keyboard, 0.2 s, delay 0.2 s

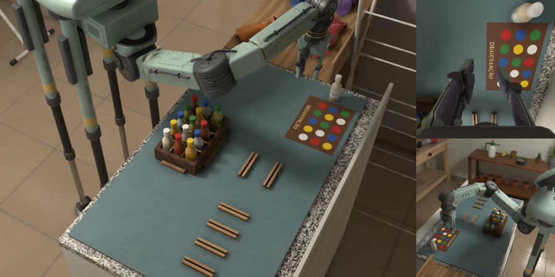R 303 1109 1273, -1 100 0, 87 1 -49, 36. Base. Camera 1273, 0 74 67, 100 0 0

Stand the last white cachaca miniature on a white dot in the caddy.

> d39 f4 w14
